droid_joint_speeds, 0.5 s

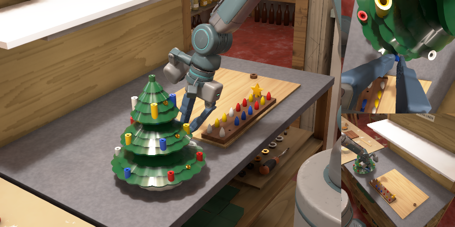R joints -22 11 131 22 24 74, 430 200 91, 19 24 -95, 92 29 25, 9. Torso joints 163. Camera -447 891 690, 72 -53 -45, -61 -79 -6

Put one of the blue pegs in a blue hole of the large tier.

[0.00, 0.00, 0.00, 0.00, 0.00, 0.00, 0.78, 0.000]
